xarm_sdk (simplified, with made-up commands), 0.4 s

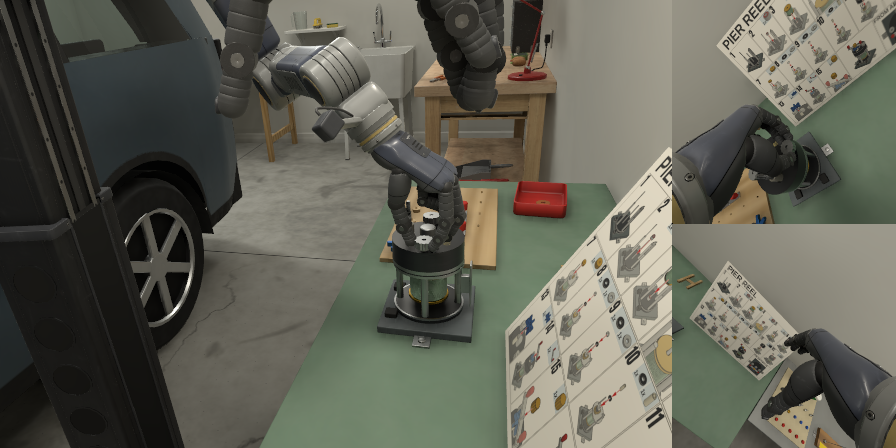R 369 -392 1248, 0 0 -100, 100 0 0, 96, tips 15 -12 123, 21 106 124, 4 106 125, -13 107 122, -28 104 102. L 431 -60 995, -1 1 -100, -96 29 1, 16, tips 16 -30 124, 24 -61 125, 6 -62 125, -10 -40 59, -21 -39 54. Base. Camera 387 -644 1288, -11 90 -42, 99 8 -8
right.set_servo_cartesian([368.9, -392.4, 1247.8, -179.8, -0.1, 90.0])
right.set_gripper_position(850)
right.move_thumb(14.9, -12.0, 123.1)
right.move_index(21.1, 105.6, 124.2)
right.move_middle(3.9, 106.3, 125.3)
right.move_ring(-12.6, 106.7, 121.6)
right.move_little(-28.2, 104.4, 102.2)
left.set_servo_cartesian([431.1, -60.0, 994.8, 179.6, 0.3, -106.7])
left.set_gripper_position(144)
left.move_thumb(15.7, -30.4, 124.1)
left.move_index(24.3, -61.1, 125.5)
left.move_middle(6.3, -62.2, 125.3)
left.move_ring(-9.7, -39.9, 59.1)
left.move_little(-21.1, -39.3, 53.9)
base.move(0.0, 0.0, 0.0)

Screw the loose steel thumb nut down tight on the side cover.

right.set_servo_cartesian([368.9, -392.8, 1247.8, -179.8, -0.1, 90.0])
left.set_servo_cartesian([431.1, -59.6, 994.4, 179.8, 0.1, -151.6])
left.set_gripper_position(13)
left.move_thumb(16.2, -43.9, 120.3)
left.move_index(22.9, -54.7, 123.6)
left.move_middle(6.1, -55.7, 122.8)
left.move_ring(-9.7, -41.0, 57.6)
left.move_little(-21.2, -40.7, 51.9)
